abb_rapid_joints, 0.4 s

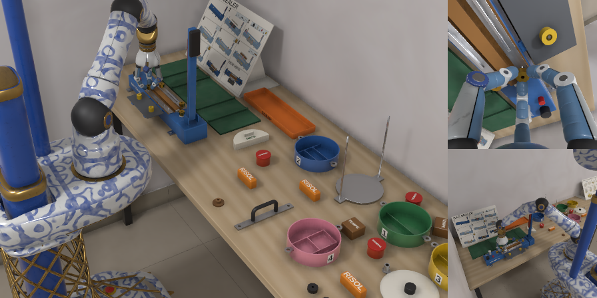R joints -39 47 15 80 -11 53 -65, 421 422 79, -2 4 -100, -51 86 5, 14, tips 0 -15 146, 14 7 146, -12 7 146. Torso joints 529. Base. Camera -398 -1483 1245, 42 70 -58, 86 -51 0
MoveAbsJ [-38.8,47.5,15.1,80.0,-10.6,52.9,-65.2], vmax, fine, tool0;
g_MoveTo 14.1;
Set_thumb [0.0,-15.2,145.6];
Set_index [13.8,7.5,146.4];
Set_middle [-12.5,7.0,146.3];
Set_torso [529.0];
Set_base [0.0,0.0,0.0];

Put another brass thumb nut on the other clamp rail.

MoveAbsJ [-38.9,48.1,15.0,80.1,-10.8,52.3,-65.0], vmax, fine, tool0;
g_MoveTo 0.0;
Set_thumb [0.0,-8.1,142.8];
Set_index [3.0,1.2,140.4];
Set_middle [-3.0,3.7,142.0];
Set_base [0.0,-0.1,0.0];
